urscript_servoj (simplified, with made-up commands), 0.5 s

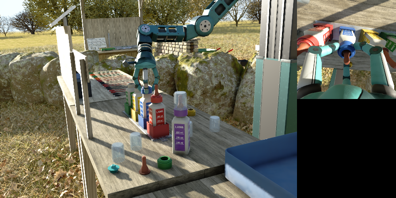R joints 10 39 55 39 -84 102, 605 -21 977, 0 0 -100, -39 -92 0, 41, tips 0 -29 152, 25 15 152, -24 14 152. Torso joints 835. Base. Camera 1016 1096 1250, -34 -90 -26, -93 36 -5
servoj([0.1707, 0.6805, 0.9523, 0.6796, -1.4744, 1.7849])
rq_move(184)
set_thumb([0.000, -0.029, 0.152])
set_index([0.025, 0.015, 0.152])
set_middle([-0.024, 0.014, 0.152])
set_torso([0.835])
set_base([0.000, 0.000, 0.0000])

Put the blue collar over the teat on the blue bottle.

servoj([0.1436, 0.5782, 1.1185, 0.5507, -1.2637, 2.1967])
rq_move(210)
set_thumb([0.000, -0.011, 0.144])
set_index([0.002, 0.000, 0.139])
set_middle([-0.002, 0.000, 0.140])
